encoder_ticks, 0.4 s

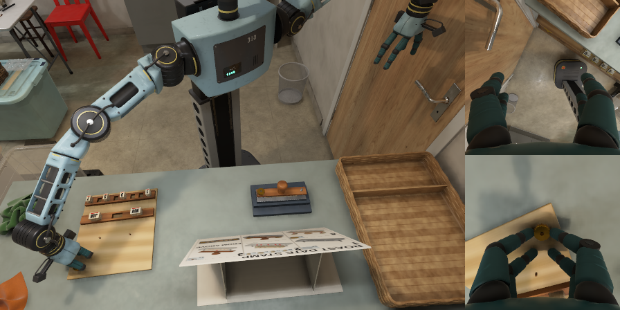R joints 69 80 -112 34 -55 65 -93, 288 -739 22, 0 0 -100, -77 -64 0, 22, tips 18 -20 130, 19 18 130, -19 16 129, -19 -16 129. L joints -5 116 19 101 118 -97 108, 402 410 348, 0 0 -100, 0 -100 0, 112, tips 19 66 131, 19 -66 131, -19 -66 131, -19 66 131. Torso joints 726. Base. Camera 775 -439 863, -53 30 -80, 55 84 -5
2837,2957,776,2438,1426,2784,990,22,18,-20,130,19,18,130,-19,16,129,-19,-16,129,1993,3362,2261,3195,3387,942,3276,112,19,66,131,19,-66,131,-19,-66,131,-19,66,131,726,0,0,2048

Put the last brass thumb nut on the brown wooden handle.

2837,2957,776,2438,1425,2785,991,5,18,-12,128,19,8,127,-19,8,127,-19,-7,127,1993,3362,2261,3195,3388,942,3276,112,19,66,131,19,-66,131,-19,-66,131,-19,66,131,726,0,0,2048
